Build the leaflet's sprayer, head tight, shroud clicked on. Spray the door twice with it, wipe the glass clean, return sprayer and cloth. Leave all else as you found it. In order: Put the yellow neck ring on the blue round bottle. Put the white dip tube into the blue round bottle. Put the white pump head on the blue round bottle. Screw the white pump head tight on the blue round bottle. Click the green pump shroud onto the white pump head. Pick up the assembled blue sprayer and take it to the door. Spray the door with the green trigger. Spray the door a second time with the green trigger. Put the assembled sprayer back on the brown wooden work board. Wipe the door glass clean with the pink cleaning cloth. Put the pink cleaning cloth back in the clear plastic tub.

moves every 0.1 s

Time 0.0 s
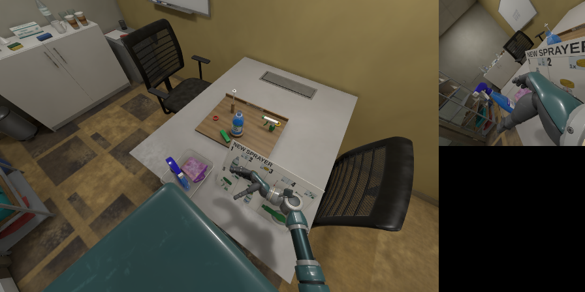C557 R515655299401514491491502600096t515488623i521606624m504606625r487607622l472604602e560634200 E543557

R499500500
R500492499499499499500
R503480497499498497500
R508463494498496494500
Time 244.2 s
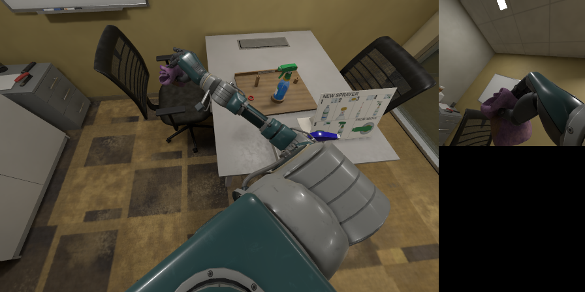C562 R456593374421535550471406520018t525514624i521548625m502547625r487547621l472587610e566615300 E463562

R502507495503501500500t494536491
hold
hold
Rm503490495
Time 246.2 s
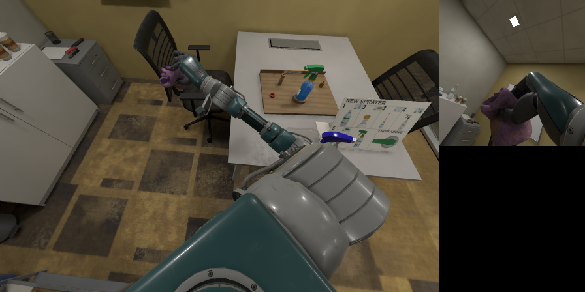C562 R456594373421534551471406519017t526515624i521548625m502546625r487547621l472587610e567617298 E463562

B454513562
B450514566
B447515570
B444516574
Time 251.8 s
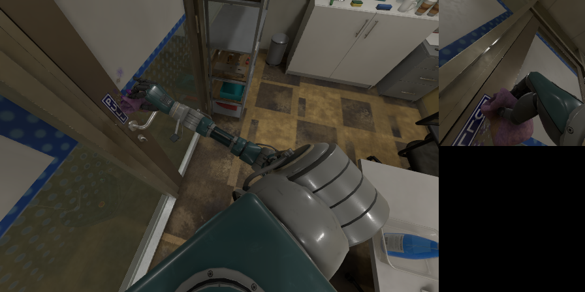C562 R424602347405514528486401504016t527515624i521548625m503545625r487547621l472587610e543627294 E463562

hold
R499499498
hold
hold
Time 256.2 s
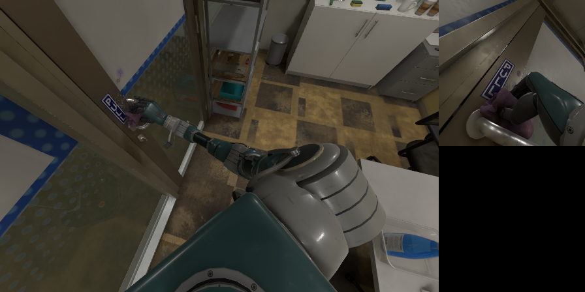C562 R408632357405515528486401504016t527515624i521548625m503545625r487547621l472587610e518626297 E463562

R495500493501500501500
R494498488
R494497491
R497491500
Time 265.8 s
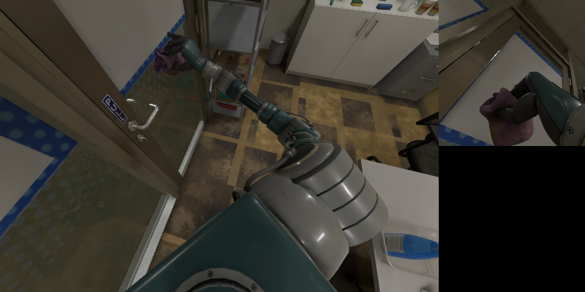C562 R454582377405514528487401504016t527515624i521548625m503545625r487546621l472587610e562609311 E463562

B503499496
B506498491
B510497486
B514496480
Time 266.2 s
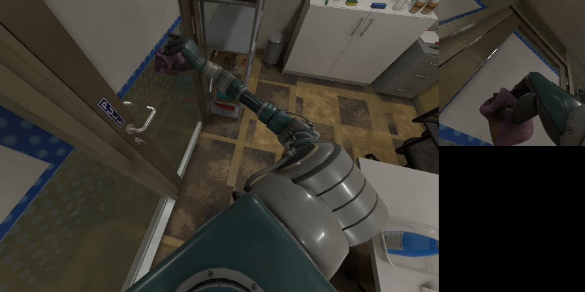C562 R454582377405514528487401504016t527515624i521548625m503545625r487547621l472587610e562609311 E463562

B518495475
B521494470
B524493465
B527492460
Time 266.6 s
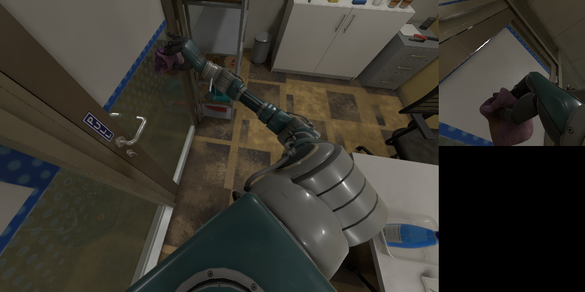C562 R454582377405514528487401504016t527515624i521548625m503545625r487547621l472587610e562608310 E463562

B530491455
B534489451
B537488446
B540487442
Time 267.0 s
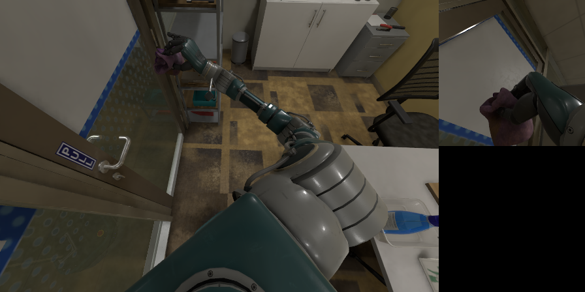C562 R454582377405514528487401504016t527515624i521548625m503546625r487547621l472587610e561608310 E463562

B542486438
B544485435
B547484431
B549484427
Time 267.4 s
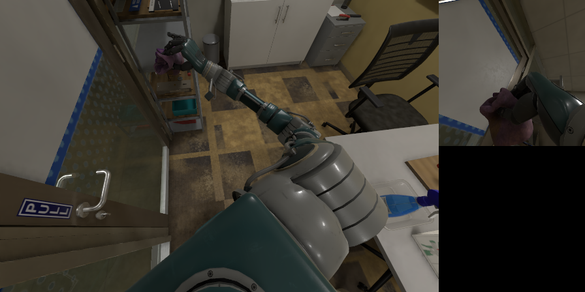C562 R454582377405514528487401504017t526515624i521549625m502546626r487547621l472587610e561608310 E463562

B551483424
B553482422
B555481420
B556480417
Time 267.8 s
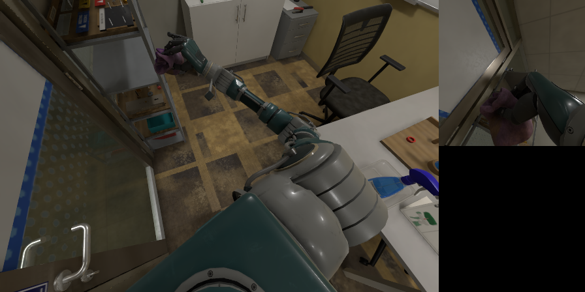C562 R454582377405514528486401504017t526516624i521549625m502546626r487547621l472587610e561608310 E463562

B557479415
B558479413
R500499498 B560479412
B560479411
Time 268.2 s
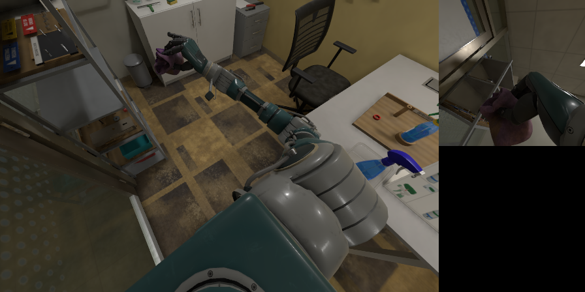C562 R454582377405514528486401504017t526516624i521549625m502547626r487547621l472587610e561608310 E463562

B561478410
B560478410
B561478410
B560479410
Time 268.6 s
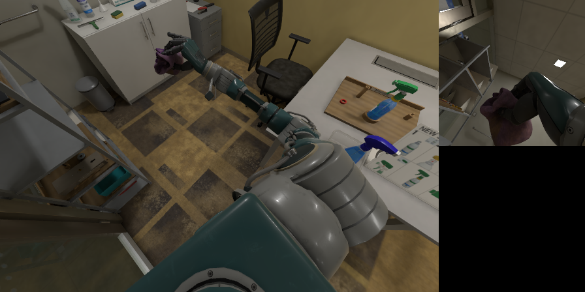C562 R454582377405514528486401504017t525516624i521549625m502547626r487547621l472587610e561608310 E463562

B560479410
B559479411
B559479413
B558479415
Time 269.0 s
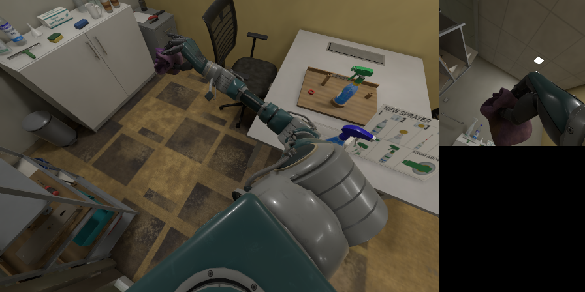C562 R454582377405514528486401504017t525516624i521549625m502547626r487547621l472587610e562608310 E463562

B557480416
B556481418
B554482420
B552482423
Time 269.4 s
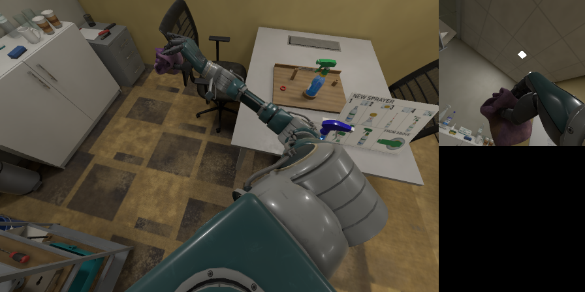C562 R454582377405514528486401504017t524516624i521549625m502547626r487547621l472587610e563608311 E463562

B550483426
B548484429
B545485433
B543486437
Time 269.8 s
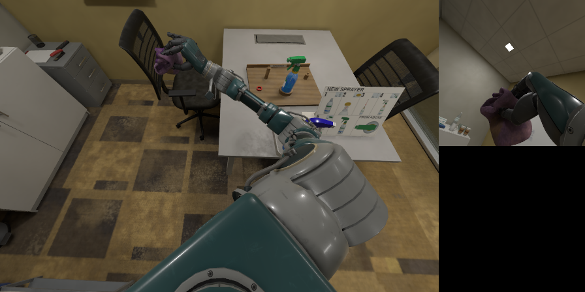C562 R454582377405514528486401504017t524516624i521550625m502548627r487547621l472587610e563608311 E463562

B541487441
B538488444
Rm503489493 B535489448
B532490453
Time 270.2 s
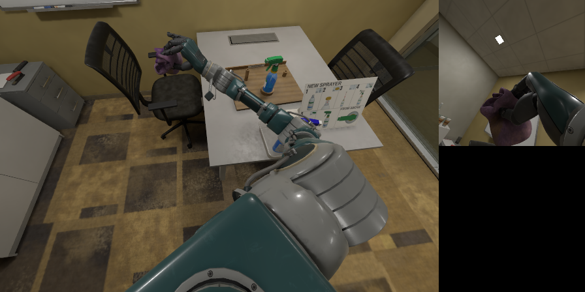C562 R454582377405514528486401504017t524516624i521550625m503548627r487547621l472587610e563608311 E463562

B529491458
B525492463
B522493468
B519494473
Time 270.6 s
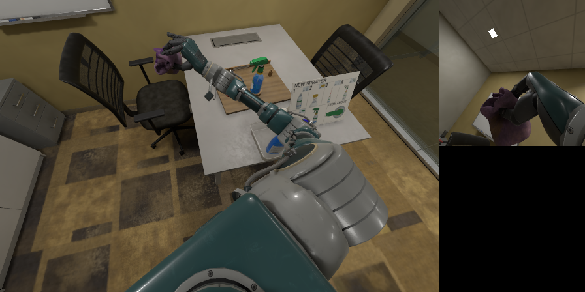C562 R454582377405514528486401504018t524516624i522550626m506549627r487547622l472587610e563608310 E463562

B516496478
B512497483
B508498488
B504499493
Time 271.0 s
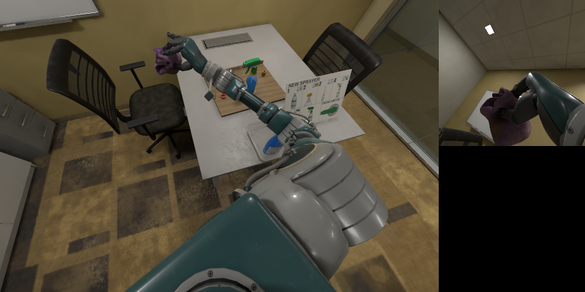C562 R454582377405514528486401504018t524516624i522550626m506549627r487547622l472587610e563608310 E463562

hold
hold
hold
hold
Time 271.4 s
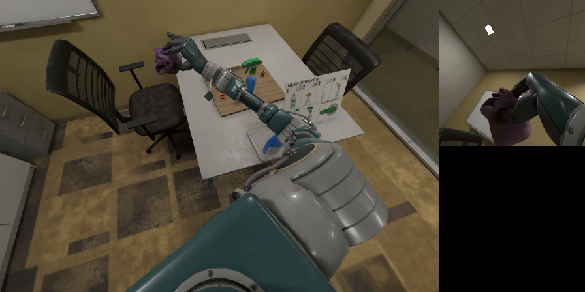C562 R454582377405514528486401504018t524516624i522550626m506549627r487547622l472587610e563608311 E463562

hold
hold
hold
hold
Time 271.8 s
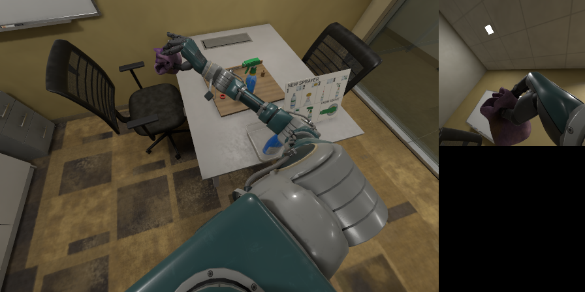C562 R454582377405514528486401504018t524516624i522550626m506549627r487547622l472587610e563608311 E463562

R512495499497504500500
R526491500493509500500
R545487502488516500500
R557486503484521500500
